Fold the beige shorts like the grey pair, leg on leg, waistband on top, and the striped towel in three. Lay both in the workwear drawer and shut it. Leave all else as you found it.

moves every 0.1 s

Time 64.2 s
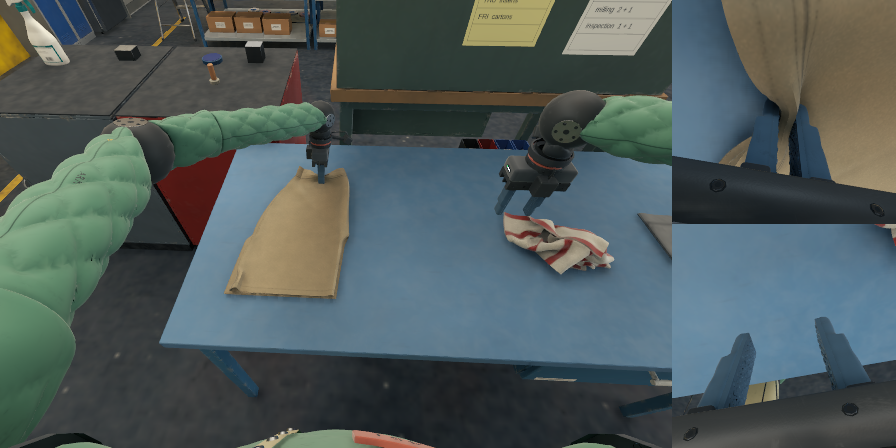C550 R593626365500600499600500496050e687547284 L486680447499598482496482402010e410587363 E500550

L499494496500500500505
L499489493501500500490
L498483491502500499500
L498477488502500499500
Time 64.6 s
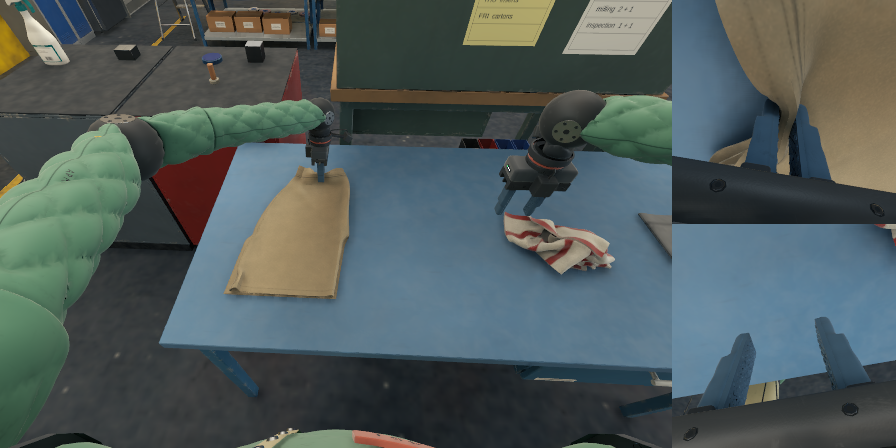C550 R593626365500600499600500496050e687547283 L486676444499599483496483401010e406585362 E500550

L498473486503500499500
L499474485504500500500
L498476484504500500500e488488499
L499478482503500499500e489490499
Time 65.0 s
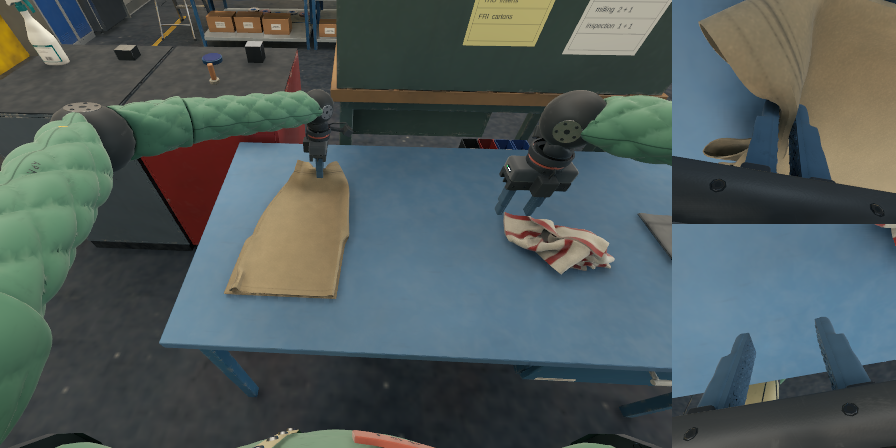C550 R593626365500600499600500496050e687547283 L486666438499599489496489401010e396579361 E500550

L499479481503500499500e487491497
L498478479504500500500
L498478478504500500500
L498479478504500500500
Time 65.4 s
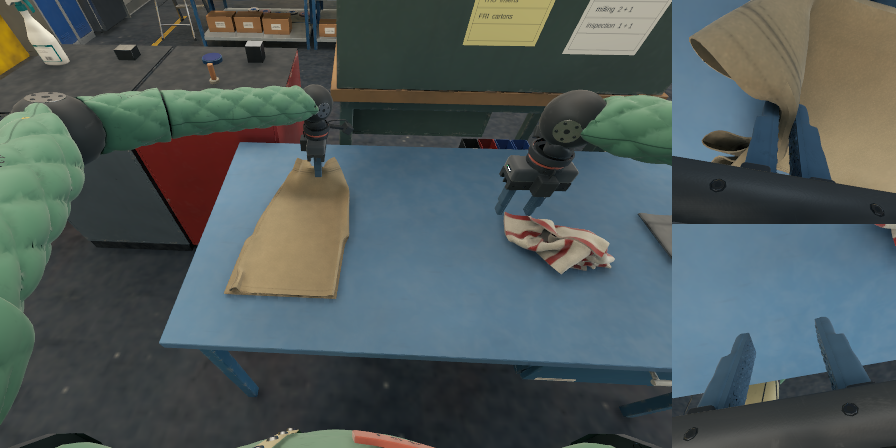C550 R593626365500600499600500496050e687547283 L486657430500600495496495400010e387573358 E500550

L498480479504500500500
L498481479503500499500
L499480478504500499500
L498480478505500500500e489490496
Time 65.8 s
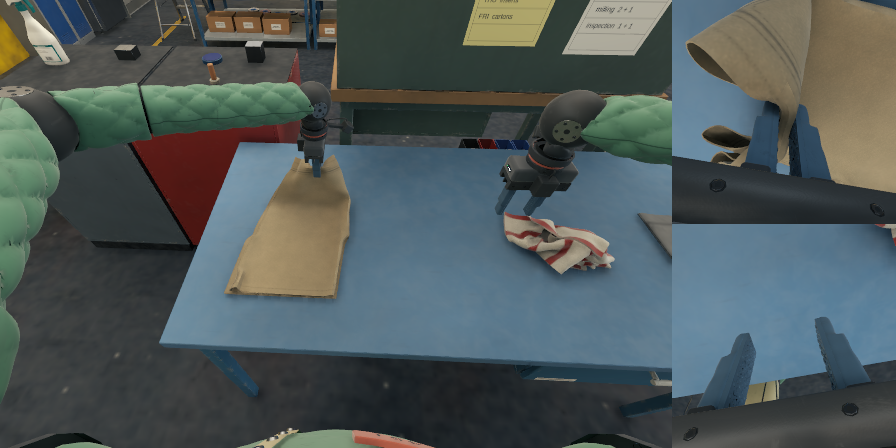C550 R594626365500600499600500496050e687547283 L486649421500600501497501400010e380569356 E500550

L498479478505500500500e491489497
L498479478505500500500
L499480478505500500500
L498480477505500499500
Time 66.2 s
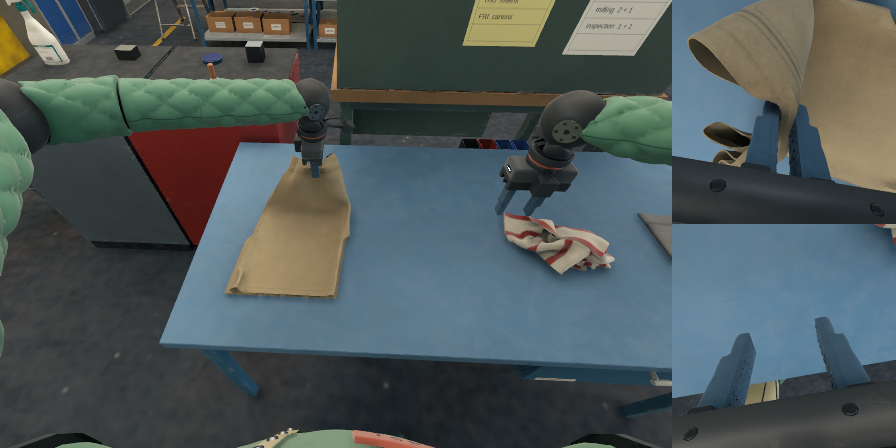C550 R594626365500600499600500496050e687547284 L485641413500600509497509400010e373564353 E500550

L498483477504500499500
L498485476505500500500
L498487476505500500500
L498489475505500500500e492494496
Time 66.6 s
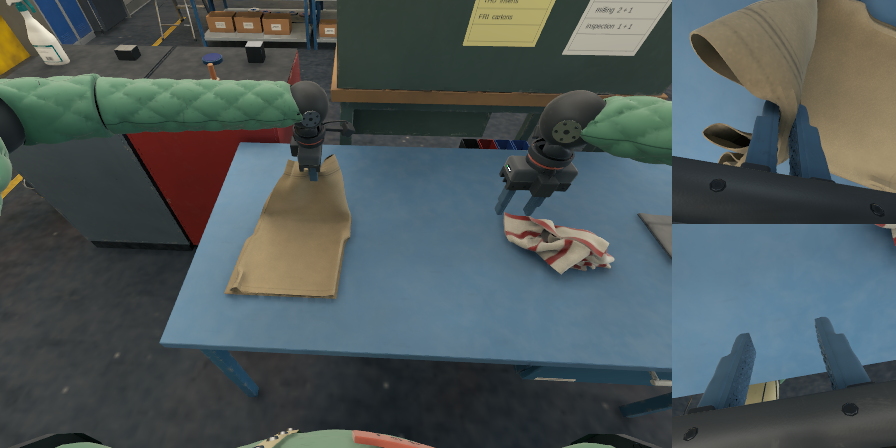C550 R594626365500600499600500497050e687547284 L485636403501599517497517401010e368562350 E500550

L498491474505500500500
L498492473505500500500
L498495477504500499500
L498496483
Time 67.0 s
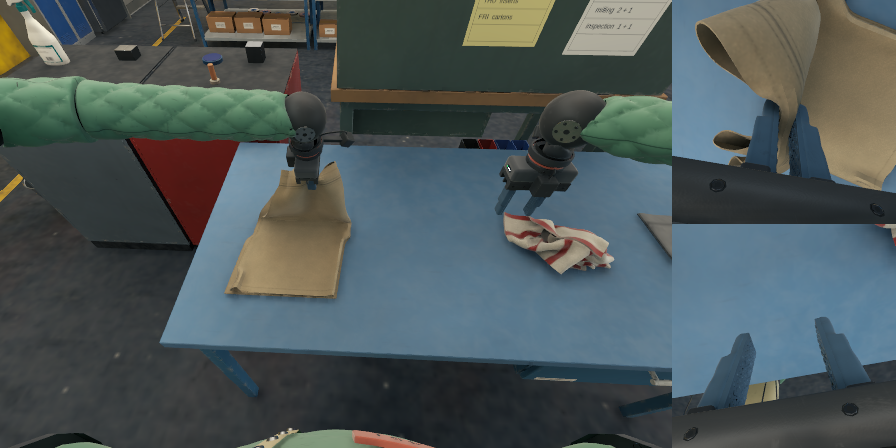C550 R594626366500600499600500496050e687547284 L484634393501597523497523403010e364560348 E500550

L499497491501500500500
hold
hold
L499499499
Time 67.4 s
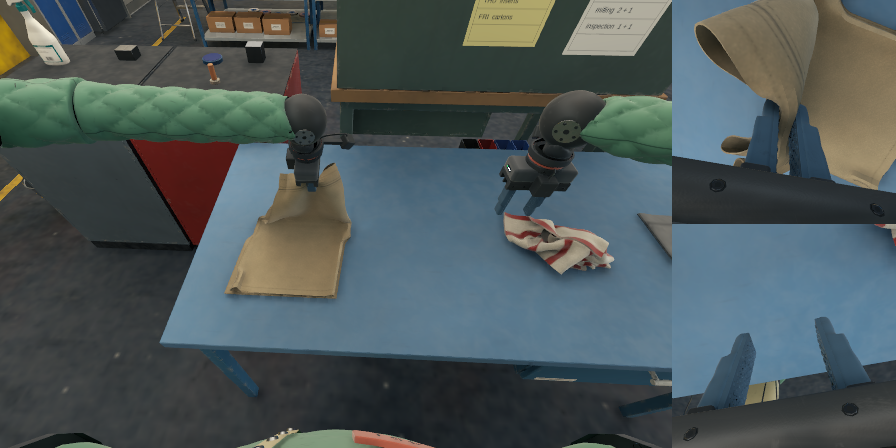C550 R594626366500600499600500496050e687547284 L485633392501597524497524403010e363560347 E500550

hold
hold
hold
hold
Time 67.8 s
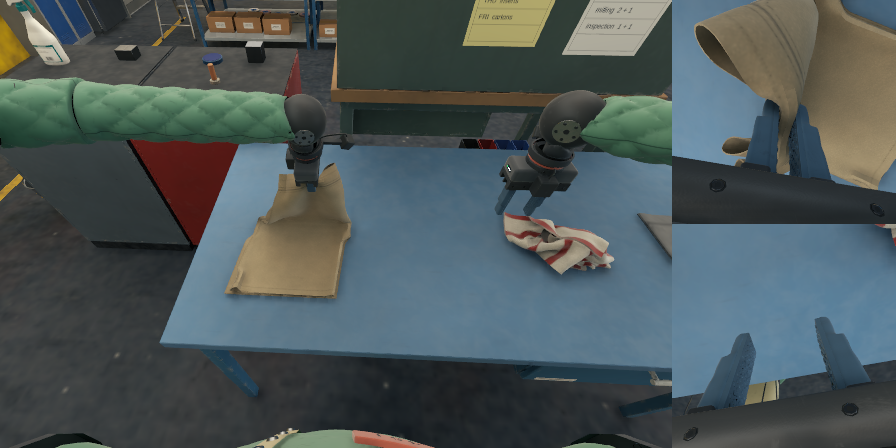C550 R594626365500600499600500497050e687547284 L485633392501597524497524403010e363560347 E500550

hold
hold
hold
hold
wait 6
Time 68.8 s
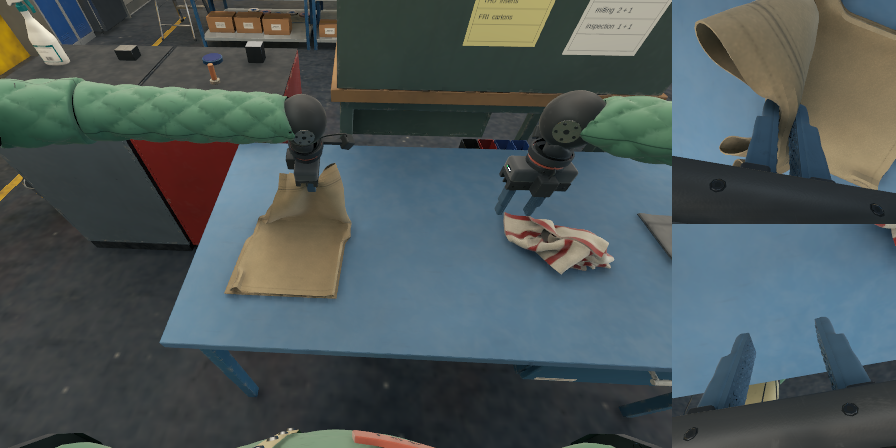C550 R594626366500600499600500496050e687547284 L485633392501597524497524403010e363560347 E500550

L499499493502500500507
L498501487503501500490
L498503480505501500494
L498505475506500499494e496505497
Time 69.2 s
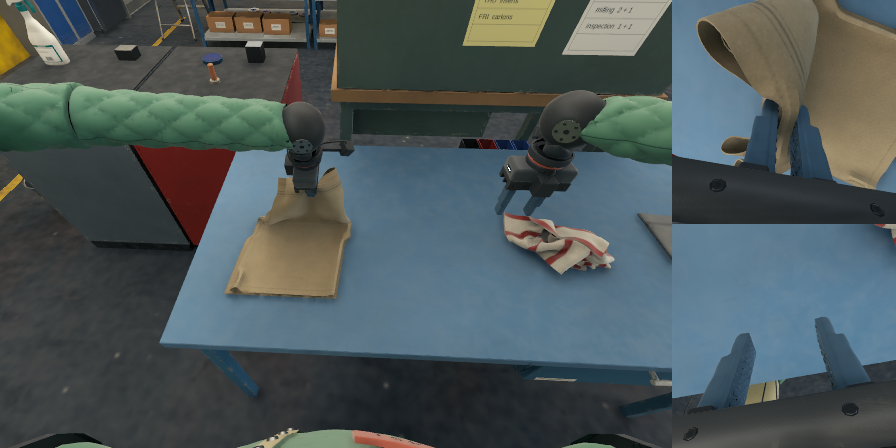C550 R594626365500600499600500497050e687547284 L484634388501596527496527404010e362561346 E500550

L498507473507500499495
L497508473506500500495
L498510474506500500495
L498511476505500500500
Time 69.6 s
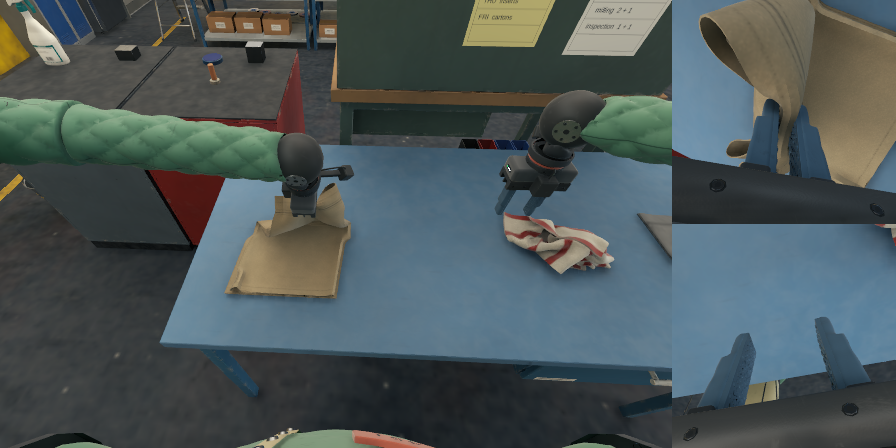C550 R594626366500600499600500496050e687547284 L484638377501593536496536407010e360564345 E500550

L498513476505500500500
L498514477505500500500
L498517477505500499500
L498518477506500499500e503515499
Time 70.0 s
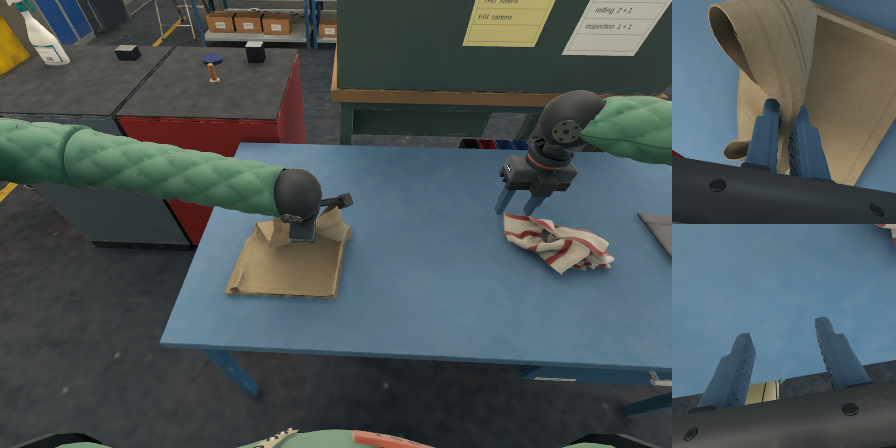C550 R594626366500600499600500496050e687547284 L484645368502590543497543410010e359570343 E500550

L498518478506500500500
L499518479505500500500
L498519480505500500500
L498519480505500500500
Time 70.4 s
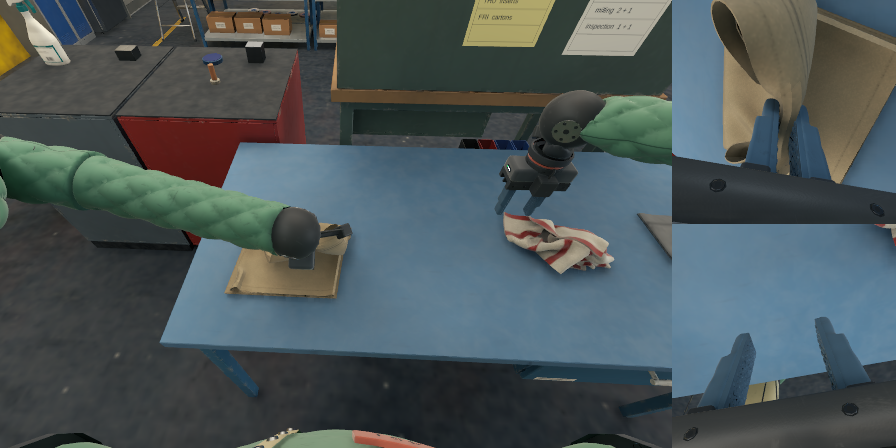C550 R594626366500600499600500496050e687547284 L483653359502587550497550413010e360577343 E500550

L498519480505500500500
L498519480505500500500
L498520481505500499500
L499520482505500499500e505518498
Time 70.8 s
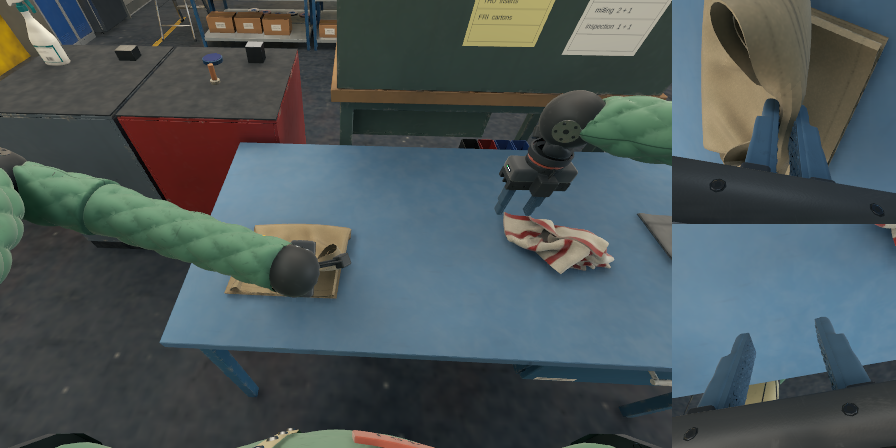C550 R594626366500600499600500496050e687547284 L483662351502583556497556417010e362587341 E500550

L498521482504500500500
L499520483504500500500
L499518485504500500500
L498512490
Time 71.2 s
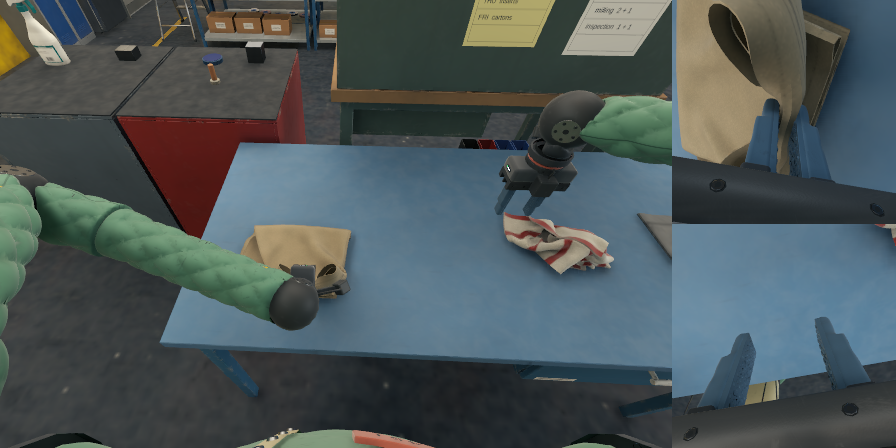C550 R594626366500600499600500496050e687547285 L483671345502579561497561421010e364595340 E500550

L499505495501500500500
L499501497
hold
L499499499
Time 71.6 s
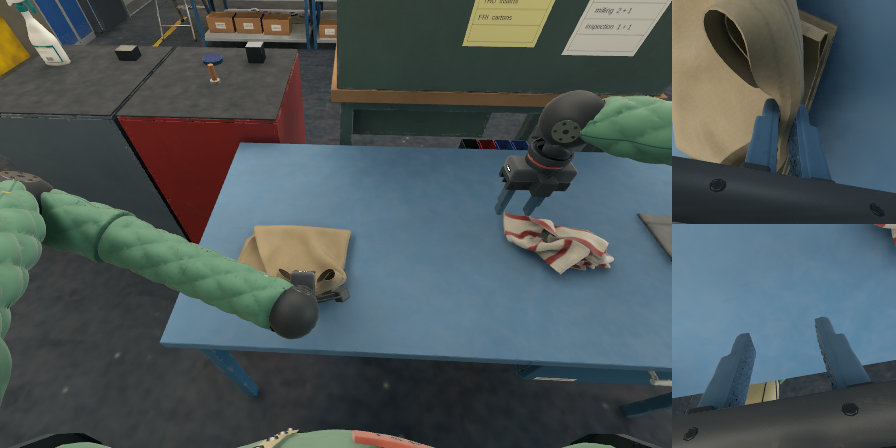C550 R594626366500600499600500497050e687547285 L483673344502579561497562421010e364597339 E500550

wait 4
L500499500
hold
L499499499
hold
hold
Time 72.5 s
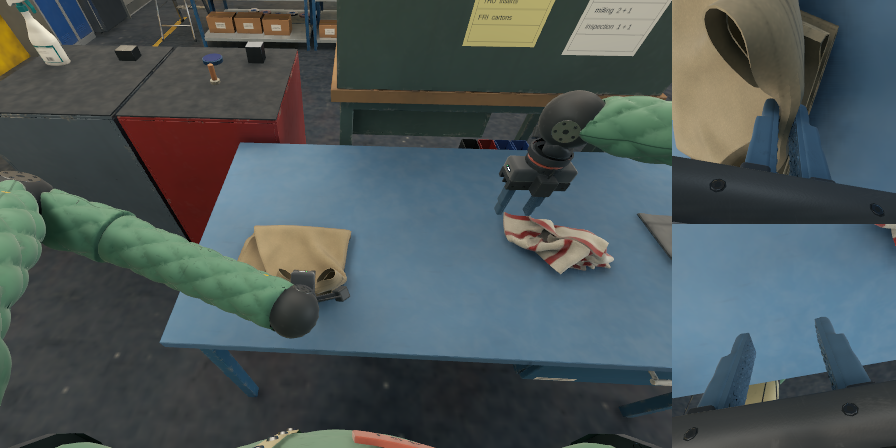C550 R594626366500600499600500496050e687547285 L483673344502579561497561421010e364596339 E500550

L499499499500500500515
hold
L499499498501500499530
L499498497500500499500
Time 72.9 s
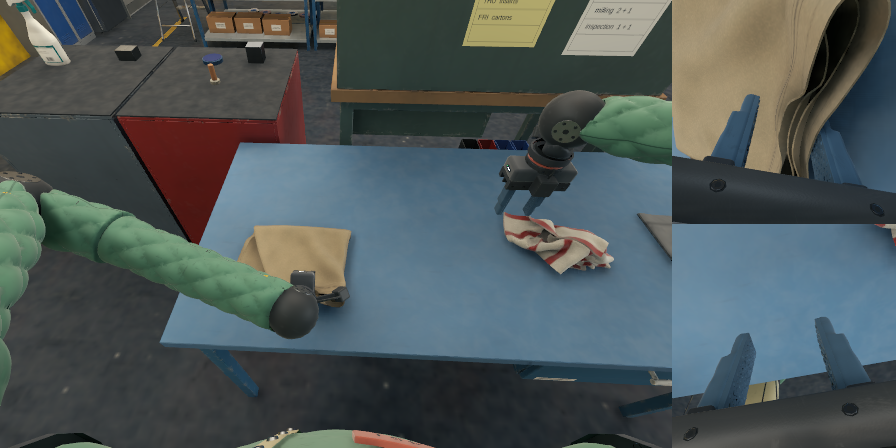C550 R594626366500600499600500496050e687547285 L483673344503579562497562421040e364597339 E500550

L499498496498500500500
L499498494496500500500
L499500491494500500500
L499500488491500500500
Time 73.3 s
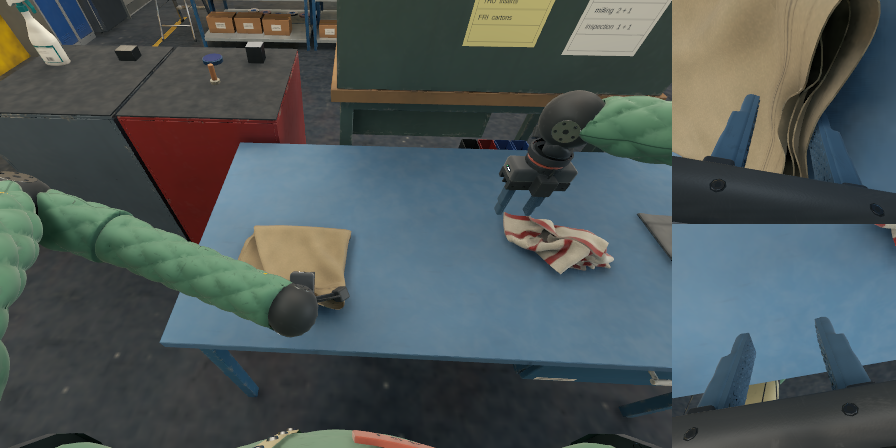C550 R594626366500600499600500496050e687547285 L483673341502583556497556417040e363596339 E500550

L499500485489500501500e498493503
L498500482488500501500e499494502
L498501480488500500500e499496500
L498501478488500500500
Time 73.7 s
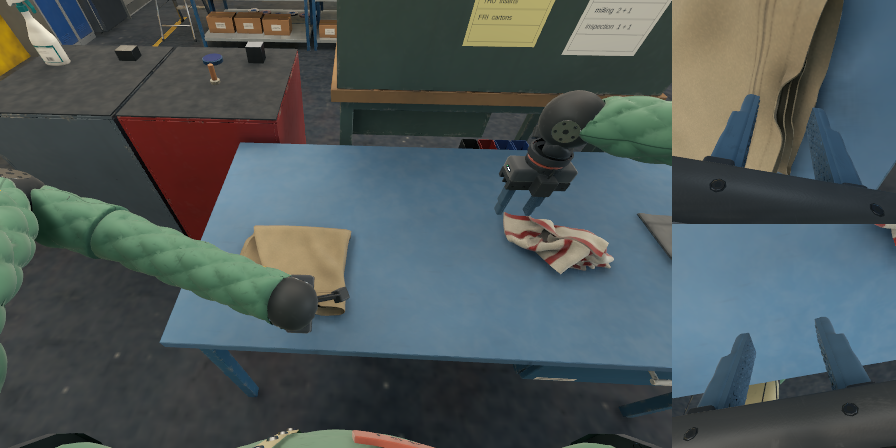C550 R594626366500600499600500497050e687547285 L482673334502591541497541409040e362595339 E500550

L498500478488500500500
L499499479488500501500
L499497480488500501500
L499490483487500500500
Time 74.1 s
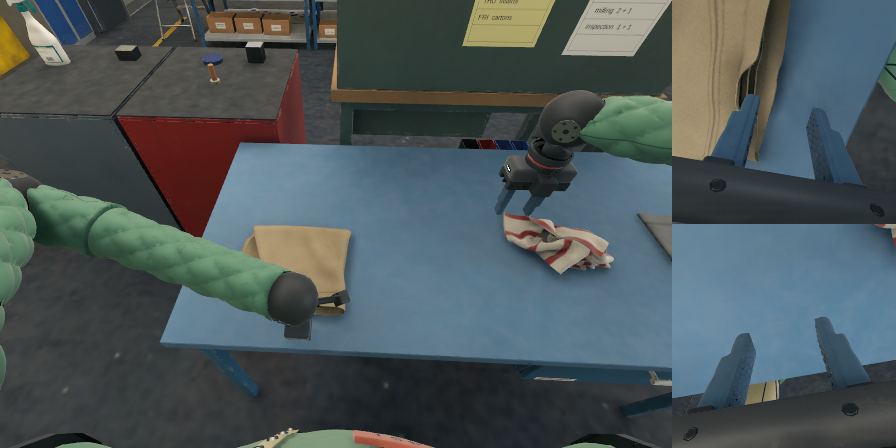C550 R594626366500600499600500497050e687547285 L482673325501597524497524403040e362595338 E500550

L498483487486500500500
L496474493486500501500e495476505
L494467500486500501500
L491462508489500500500
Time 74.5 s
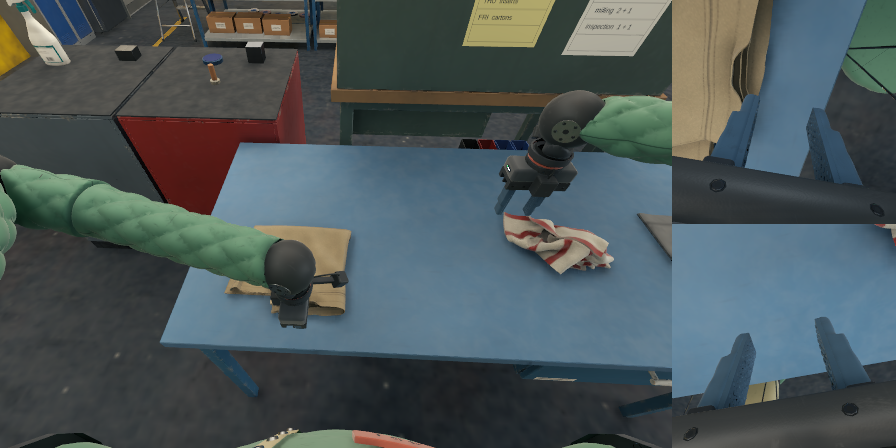C550 R594626366500600499600500496050e687547285 L480661324500600505497505400040e359586339 E500550

L489460514493500500500
L486461520
L484465524
L485474523
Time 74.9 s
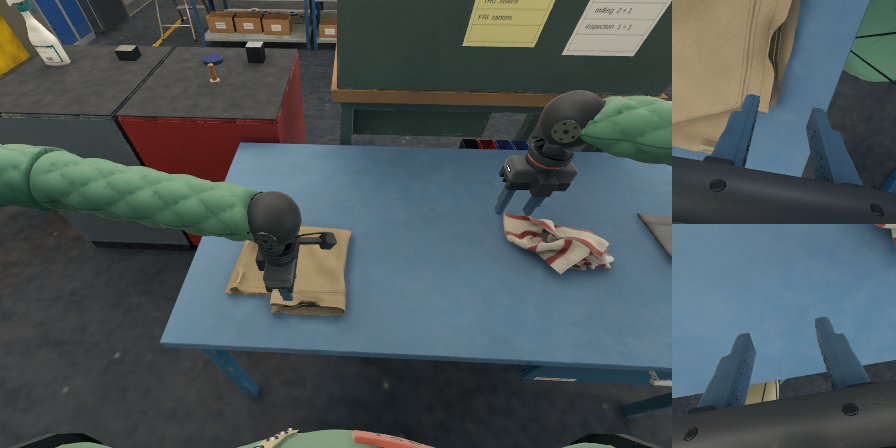C550 R594626366500600499600500497050e687547285 L475646333501600501497501400040e351574336 E500550

L488482519
L493490511
hold
hold
hold
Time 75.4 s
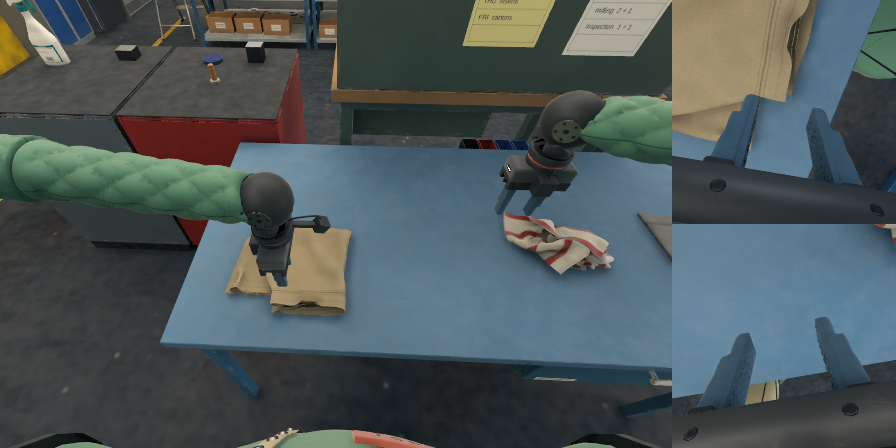C550 R594626366500600499600500496050e687547284 L473643337500600501497501400040e348570334 E500550

hold
L502506502500500500496e504502504
L506514506500500500489e511506508
L510523508e515513510
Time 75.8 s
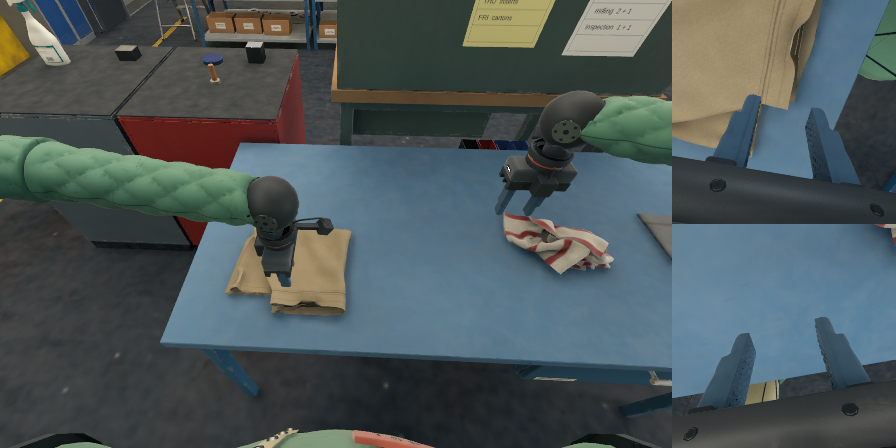C550 R594626366500600499600500497050e688547285 L475647339500600500497500400029e350571336 E500550

L513529508500500500483e517518511
L512532506
L511533503500501500494
L509532500
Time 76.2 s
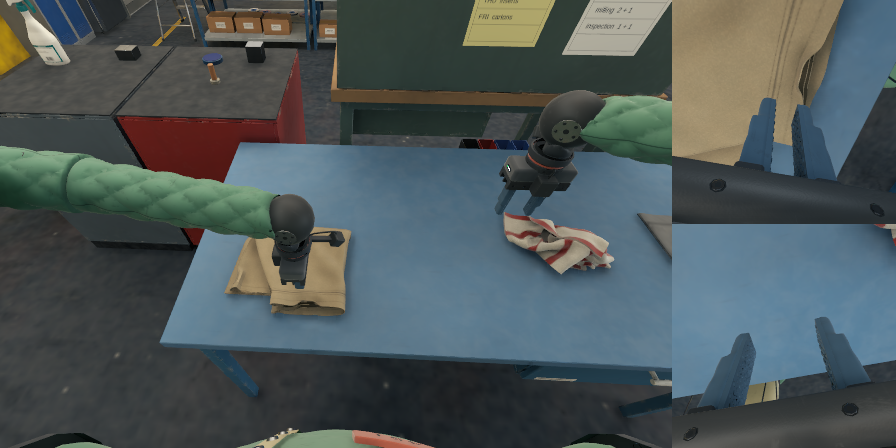C550 R594626366500600499600500496050e687547284 L480661341500600500496500400015e356578339 E500550

L507533498
L505533494
L504531490e509519501
L502525488e506515500
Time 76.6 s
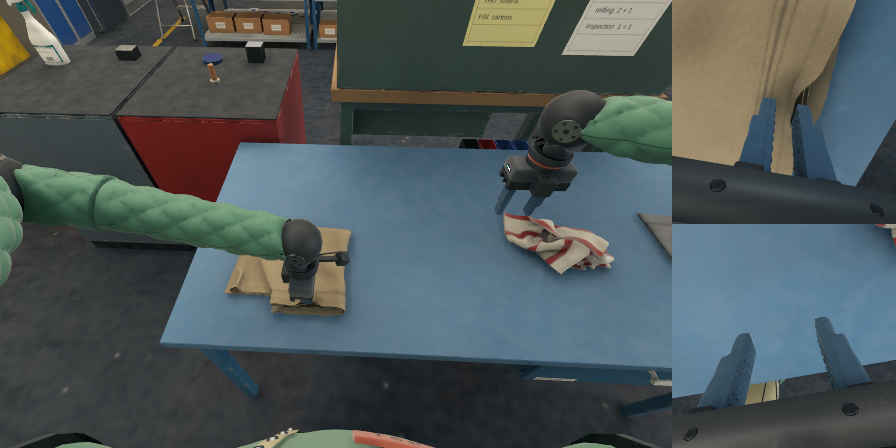C550 R594626366500600499600500496050e687547284 L482675338500600500496500400015e360587340 E500550

L499517489e503510499
L498508493
hold
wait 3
L499500499
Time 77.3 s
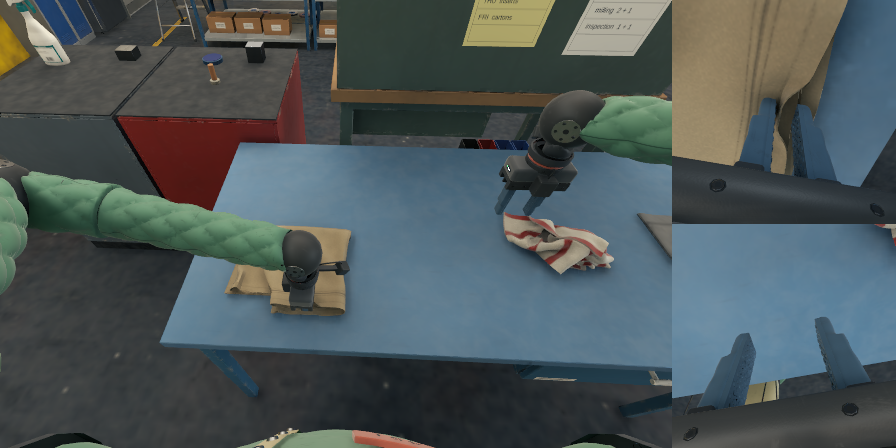C550 R594626366500600499600500496050e687547284 L482679337500600500496500400015e361590339 E500550

hold
L499500499
L499500499
hold
L499501499
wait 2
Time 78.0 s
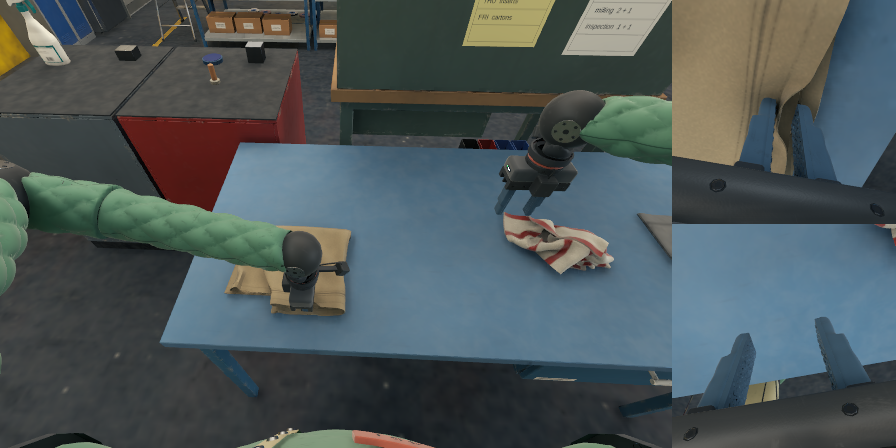C550 R594626366500600499600500496050e687547285 L482679337500600500496500400015e361590339 E500550

hold
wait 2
L499489500
L498478500500499500506
L497466503500498500500
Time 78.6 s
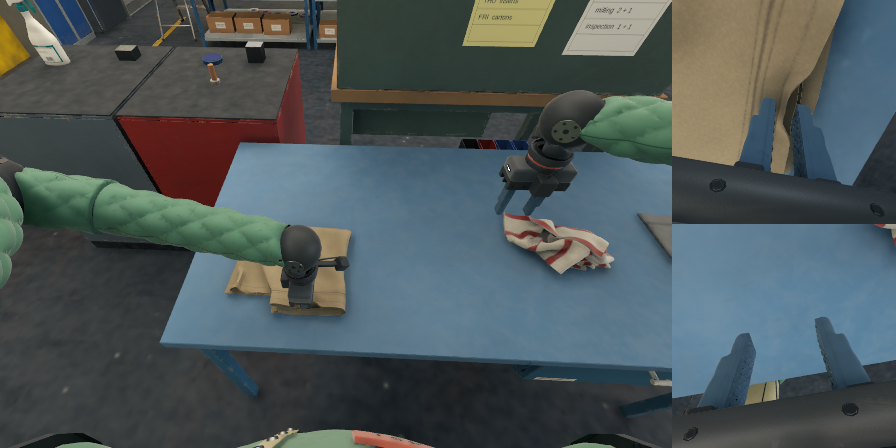C550 R594626366500600499600500497050e687547284 L482673337500600500497500400015e360588339 E500550

L494459505499497500511
L489458509499493500500e488475498
L483461512500490500505e483476493
L476463517500489500500e476476487
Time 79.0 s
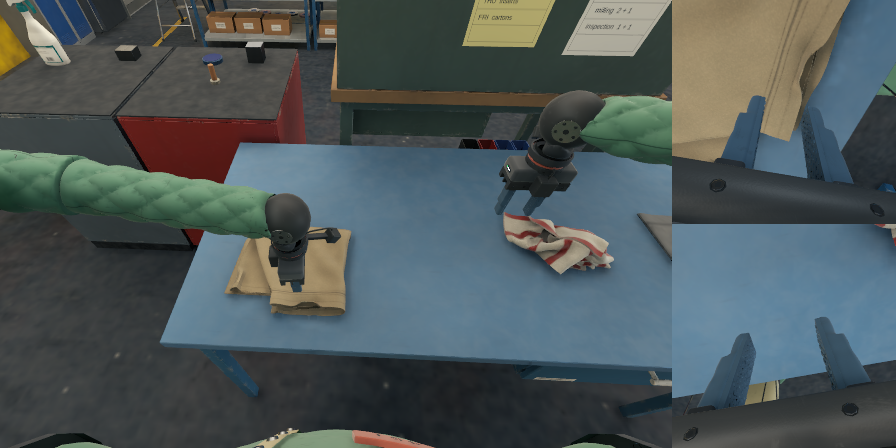C550 R594626366500600499600500497050e687547284 L476657342500600500508500400031e354579338 E500550

L470464520500488500505e472476482
L466467522500488500500e471476479
L464469523500488500504
L464472523500488500500
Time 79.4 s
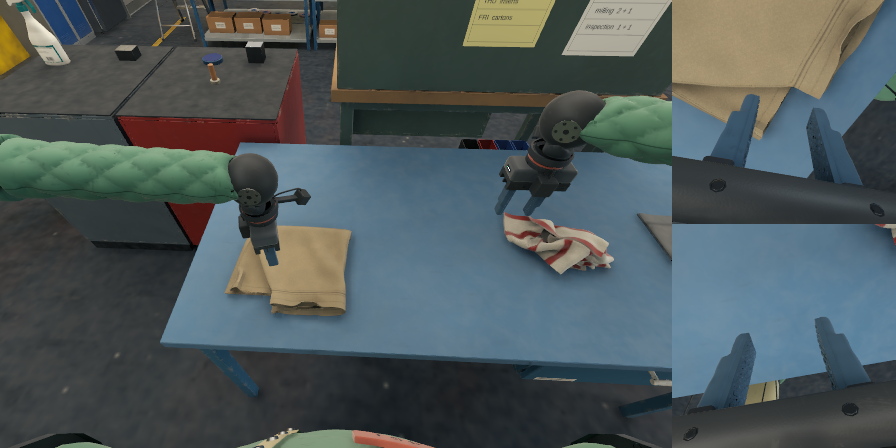C550 R594626366500600499600500497050e688547284 L463643351500600500525500403040e342569328 E500550

L465474523500487500503
L466478522500486500500
L465478522500485500503
L465481521500485500500e485488481
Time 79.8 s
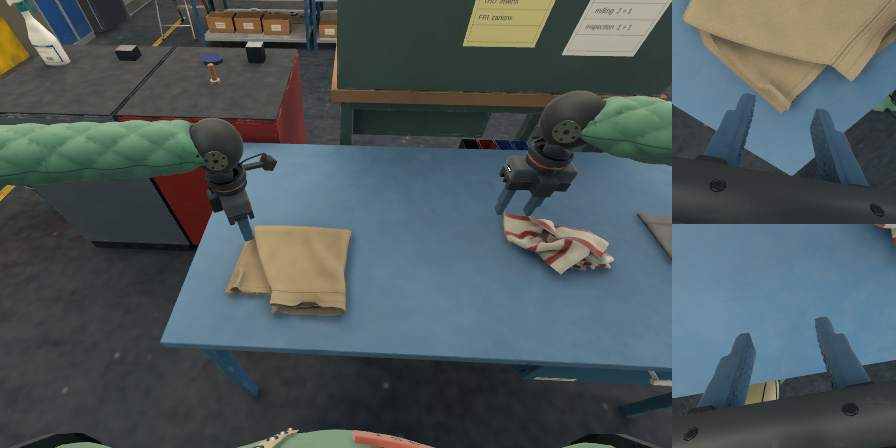C550 R594626366500600499600500496050e688547284 L448634361501600500544499410046e332563317 E500550

L464482523500484501500e485488482
L463483523500484501500e486491482
L463485522500484500504e486494481
L469490517500487500500e490496486
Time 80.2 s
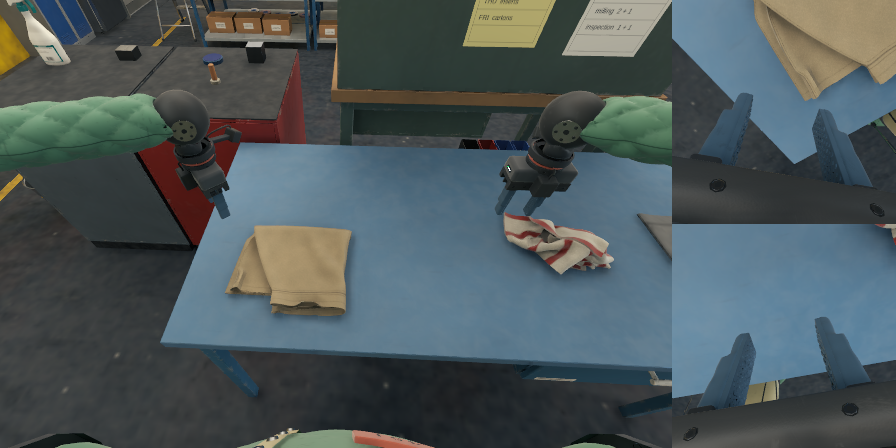C550 R594626366500600499600500496050e688546284 L433628371501600499564499423050e325558308 E500550

L476493513500491500500
L488496507501495501500
hold
L500499499500500500500
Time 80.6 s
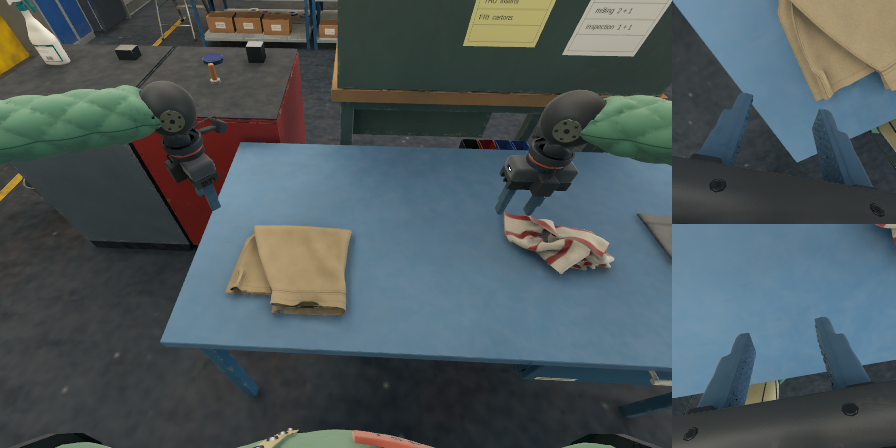C550 R594626366500600499600500496050e688547284 L429626373500600500569500427050e324557305 E500550

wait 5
L500499499
hold
hold
hold
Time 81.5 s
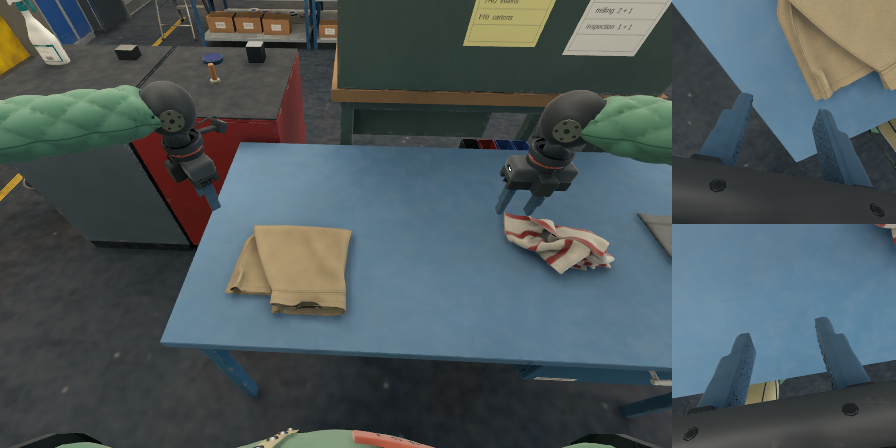C550 R594626366500600499600500496050e688547284 L429627373500600500568499427050e323557305 E500550

B500499500
B500494500
B499487500
B499481500
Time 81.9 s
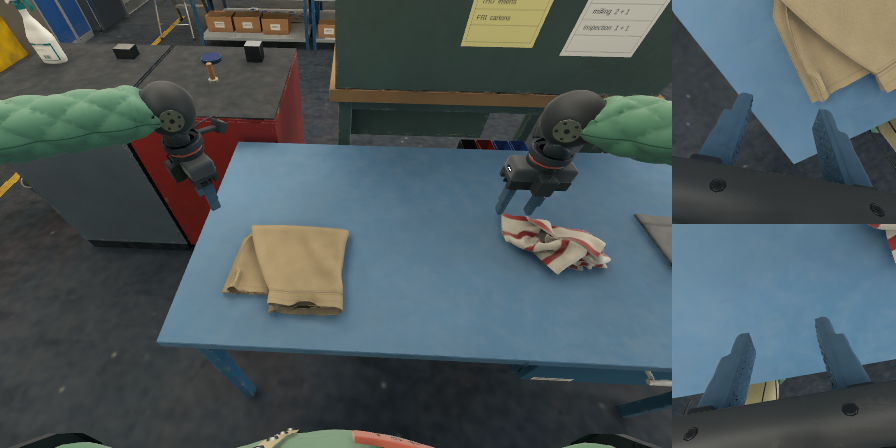C550 R595626366500600499600500497050e688547284 L430627373501600500568499427050e324557305 E500550

L504497498 B498475499
B498468499
B498462499
B497458499
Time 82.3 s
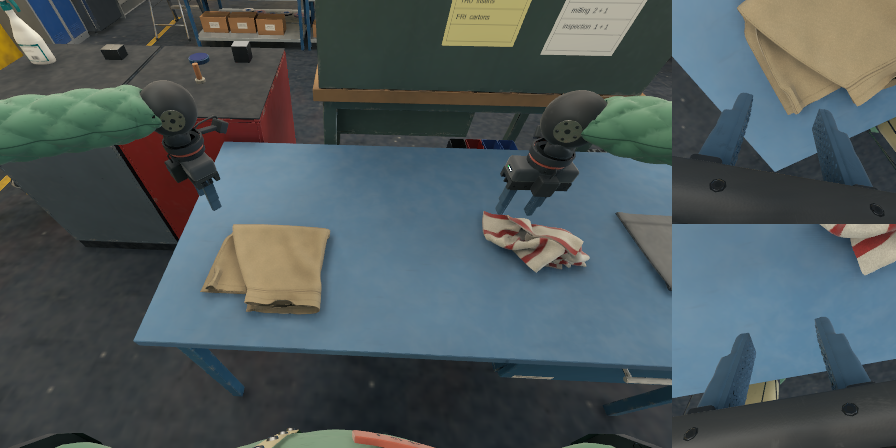C550 R594626366500600499600500496050e686547284 L430626373500600500568499427050e322557305 E500550

B497452498
B497447499
B496444499
B496442498
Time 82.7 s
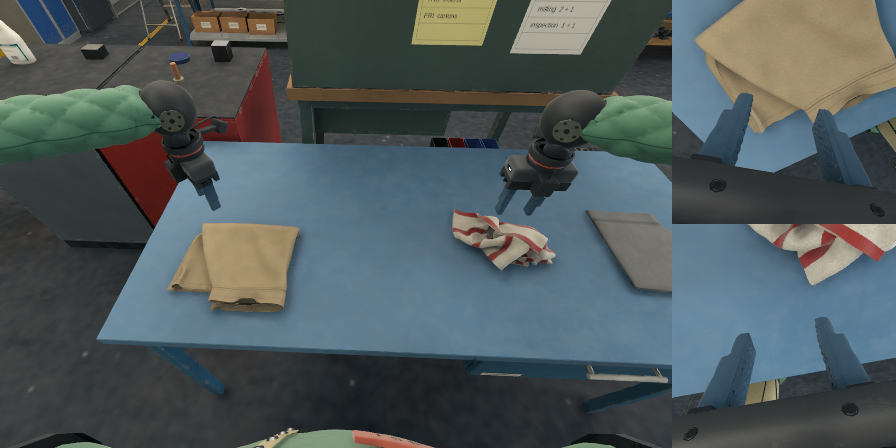C550 R594626366500600499600500496050e685547285 L430627373501600500568499427050e321557305 E500550

B496439498
B496439498
B496436498
B496438499
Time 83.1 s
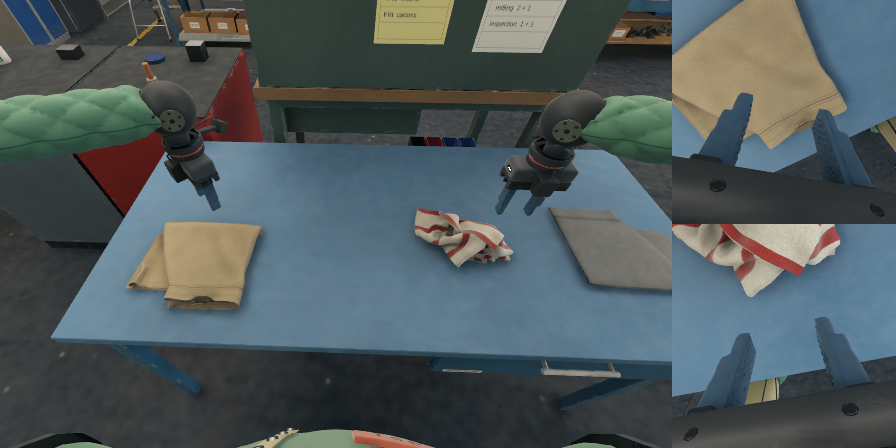C550 R594626366500600499600500496050e685547285 L429626373500600500568499427050e320557305 E500550

B496439499
B496441498
B497443498
B497446498
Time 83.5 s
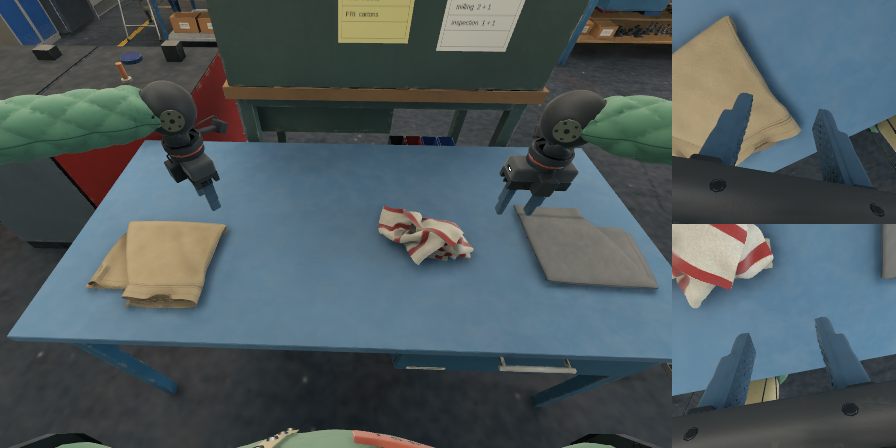C550 R594626366499600499600501497050e685547285 L429626373500600500568500427050e320557305 E500550

B497451499
B497454499
B497459499
B497465499
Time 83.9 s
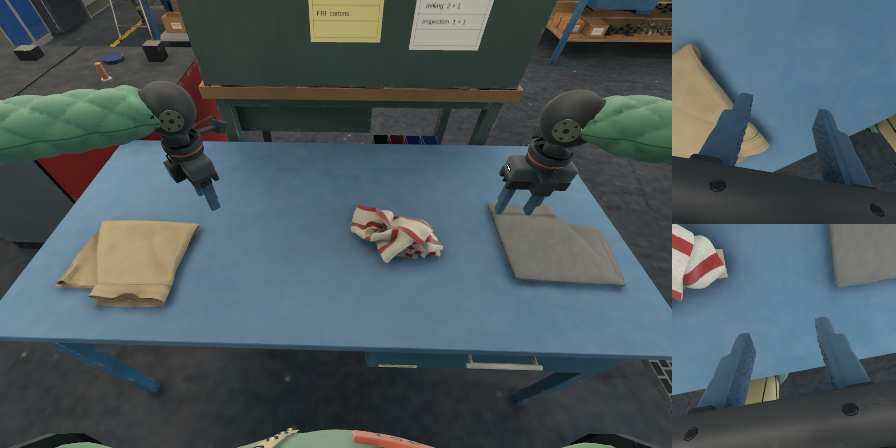C550 R594626366499600499600500497050e685547285 L429626373500600500568499427050e321557305 E500550

B498471499
B499477499
B499483500
B499490500
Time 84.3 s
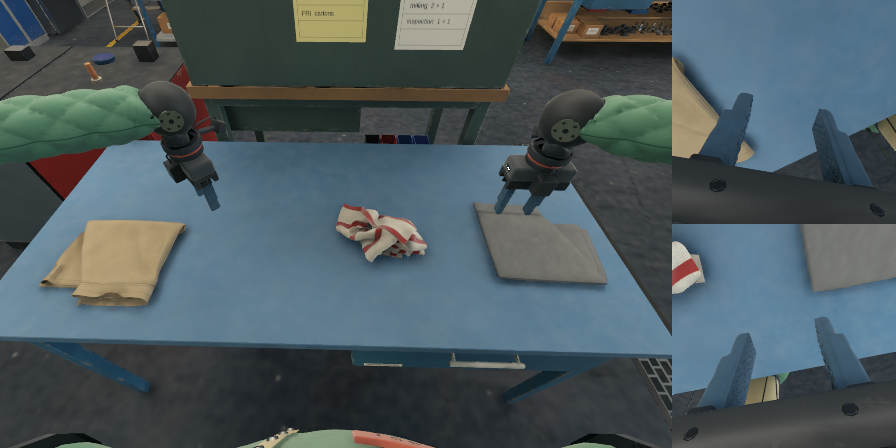C550 R593626366499600499600500497050e686547285 L428626373500600500568499427050e322557305 E500550

hold
hold
hold
hold
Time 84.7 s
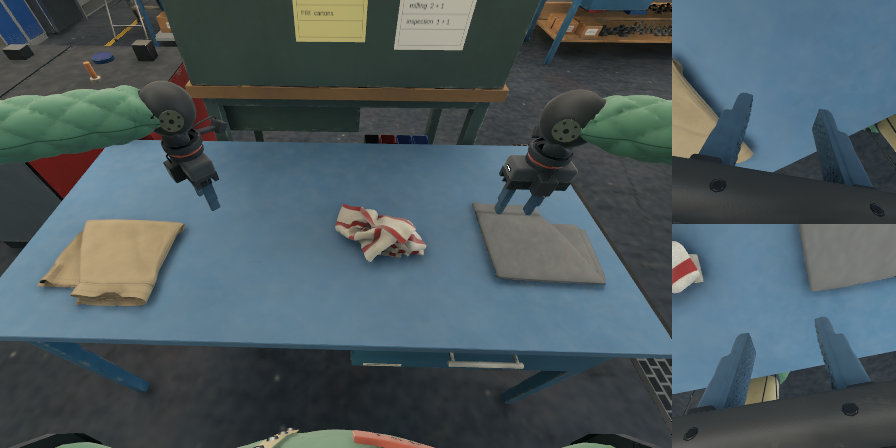C550 R594626366500600499600500497050e688547285 L429626373501600500568499427050e324557305 E500550

hold
R497499499500498500500 L508499503500503500500
R493499500500495500500 L516499508500507500500
R488500501500491500500 L525501514500512500500
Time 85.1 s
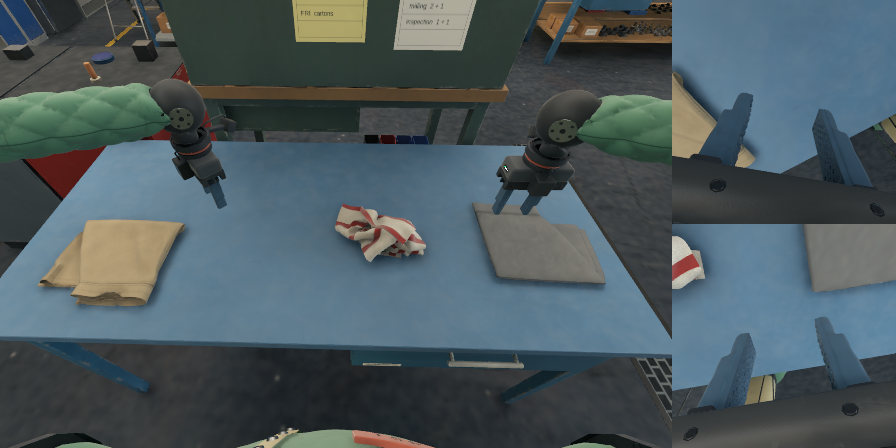C550 R592626366500600499600500501050e687547286 L434626376500600499563499423050e326557309 E500550

R484500501500489500500 L532502518500515500500
R481501501501488500500 L536503519501516500500
R481502501501489500500 L536504519501516500500e531501538
R480503501500488500500 L537505518501517500500
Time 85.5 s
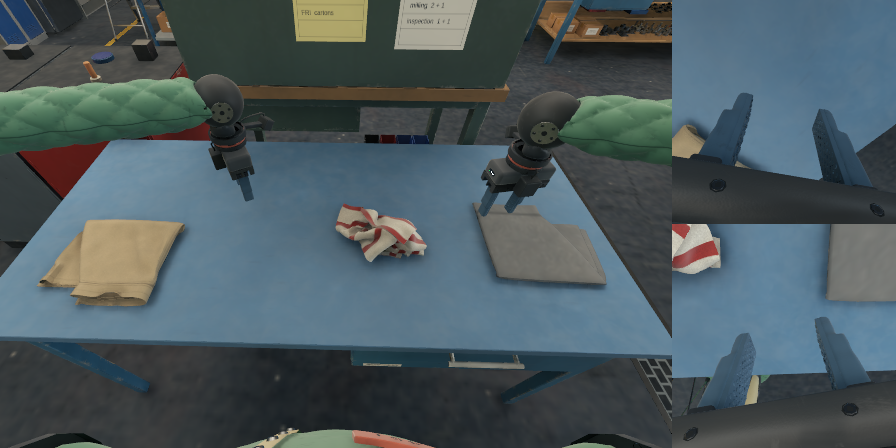C550 R585627367500600500598500518050e685546292 L449629384500600500543500410050e337558323 E500550

R480503501500488500500 L536505518501516500500
R478504502500488500500 L537508518500517500500
R477505502500488500500e487497527 L536509519500517500500
R476505503501488500500 L536509519501516500500
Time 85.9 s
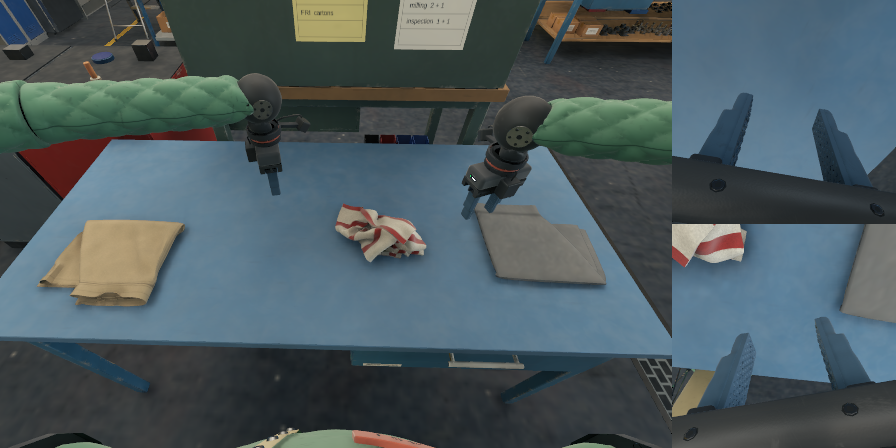C550 R576630368500600499593500536050e680546301 L464633393500600499520499402050e350561336 E500550

R476505503501488500500 L536510518501516500500
R476506503500488500500 L537511518500516499500e538507528
R476506503500489500500 L537511518500516499500
R474506503500489500500e480501530 L538511518501516500500
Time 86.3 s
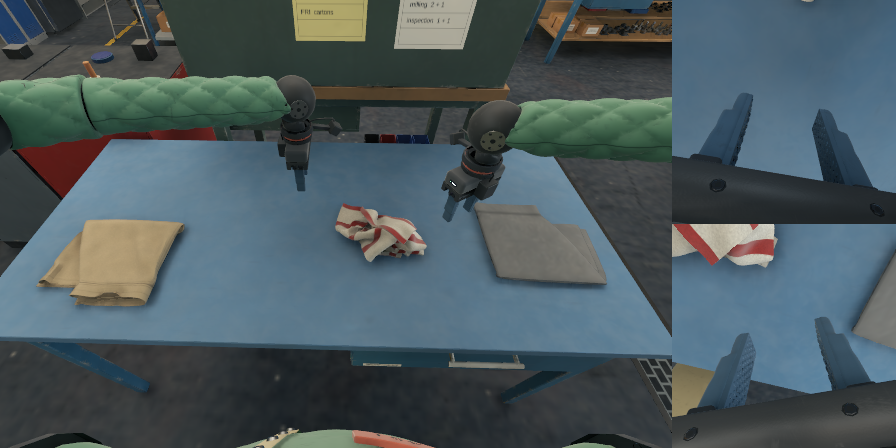C550 R566633370500600500586500551050e674546310 L480637401500600499496499400050e364562347 E500550

R473507504501488500500e481500529 L538512518501515500500
R473508506501487500500e480503529 L537516517501513500500
R472510506500487500500e478505530 L538519517501512499500
R471512507500488500500e474506532 L537522517501511499500
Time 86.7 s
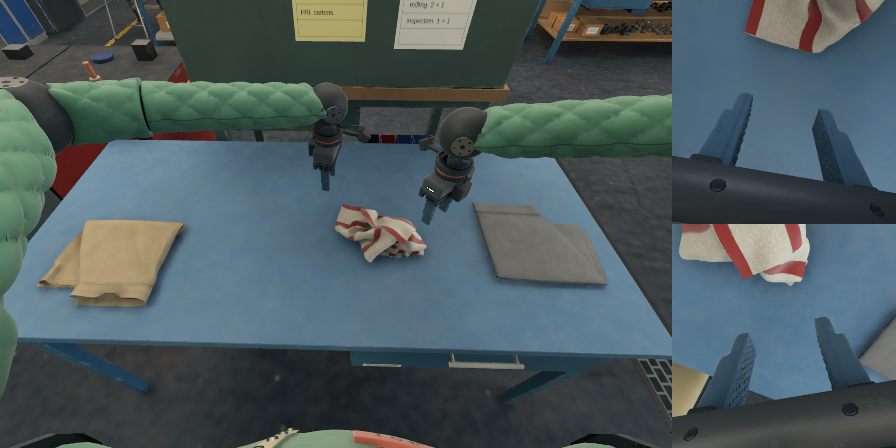C550 R554637372500600500575500566050e666546321 L496645408500600500477500403050e380566356 E500550

R470513508500488500500e474508531 L537523517500511500500
R474510507500490500500e476507527 L531519514500509500500
R481508504500493500500e483507519 L522516509501507500500
R489502502e489502512 L511505505
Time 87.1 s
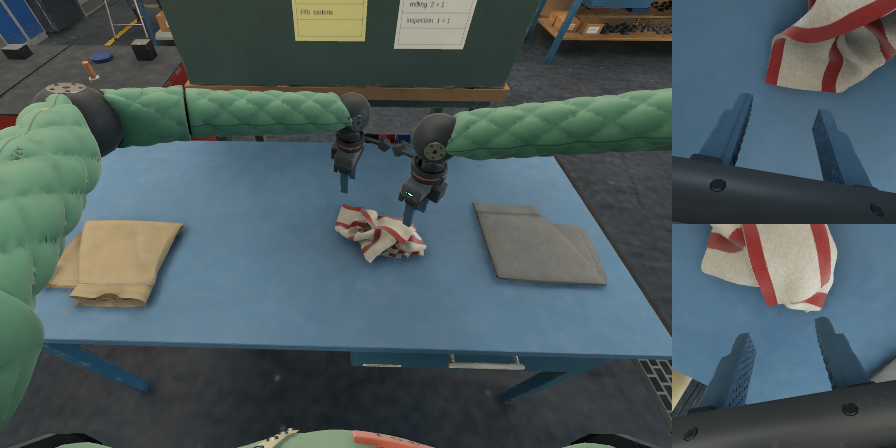C550 R545642375500600500566500575050e657548330 L508654414499600500466500406050e395571361 E500550

hold
hold
hold
hold
